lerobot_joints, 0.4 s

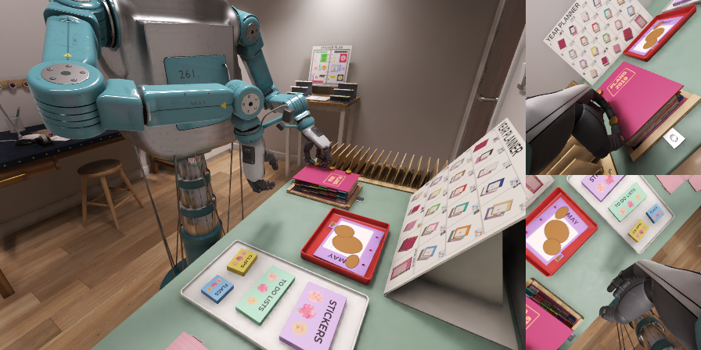R joints 67 27 -86 102 71 -74 154, 389 3 131, -15 77 -62, 12 -61 -79, 30, tips 15 24 125, 21 70 126, 4 69 126. L joints -12 35 -15 126 5 -68 40, 355 273 53, 0 1 -100, -99 -10 0, 5, tips 18 -33 106, 19 -60 108, 6 -45 63. Torso joints 387. Base. Camera 794 -447 427, -63 65 -44, 72 69 -2
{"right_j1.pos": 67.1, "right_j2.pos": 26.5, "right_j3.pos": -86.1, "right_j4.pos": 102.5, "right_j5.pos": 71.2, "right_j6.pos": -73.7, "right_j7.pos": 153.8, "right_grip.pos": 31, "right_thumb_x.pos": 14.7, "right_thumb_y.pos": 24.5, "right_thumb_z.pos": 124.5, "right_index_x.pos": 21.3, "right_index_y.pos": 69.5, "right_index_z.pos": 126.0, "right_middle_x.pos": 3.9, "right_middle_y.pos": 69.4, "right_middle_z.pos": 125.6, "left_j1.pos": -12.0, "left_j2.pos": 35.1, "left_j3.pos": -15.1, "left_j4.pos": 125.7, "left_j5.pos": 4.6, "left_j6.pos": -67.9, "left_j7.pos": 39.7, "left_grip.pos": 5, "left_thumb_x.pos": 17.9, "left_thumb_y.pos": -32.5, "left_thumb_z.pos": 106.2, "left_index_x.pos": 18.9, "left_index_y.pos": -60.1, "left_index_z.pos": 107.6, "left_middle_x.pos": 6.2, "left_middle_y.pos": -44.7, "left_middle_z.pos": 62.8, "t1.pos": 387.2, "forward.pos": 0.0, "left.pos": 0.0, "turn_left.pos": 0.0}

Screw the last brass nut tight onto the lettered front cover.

{"right_j1.pos": 67.1, "right_j2.pos": 26.6, "right_j3.pos": -86.1, "right_j4.pos": 102.5, "right_j5.pos": 71.3, "right_j6.pos": -73.7, "right_j7.pos": 153.7, "right_grip.pos": 31, "right_thumb_x.pos": 14.8, "right_thumb_y.pos": 24.4, "right_thumb_z.pos": 124.5, "right_index_x.pos": 21.3, "right_index_y.pos": 69.5, "right_index_z.pos": 126.1, "right_middle_x.pos": 3.9, "right_middle_y.pos": 69.5, "right_middle_z.pos": 125.6, "left_j1.pos": 3.1, "left_j2.pos": 61.7, "left_j3.pos": -31.6, "left_j4.pos": 114.9, "left_j5.pos": 54.5, "left_j6.pos": -39.9, "left_j7.pos": -7.6, "left_grip.pos": 0, "left_thumb_x.pos": 18.8, "left_thumb_y.pos": -40.5, "left_thumb_z.pos": 102.0, "left_index_x.pos": 20.4, "left_index_y.pos": -50.8, "left_index_z.pos": 103.1, "left_middle_x.pos": 6.2, "left_middle_y.pos": -44.7, "left_middle_z.pos": 62.7, "t1.pos": 387.1, "forward.pos": 0.0, "left.pos": -0.1, "turn_left.pos": 0.0}
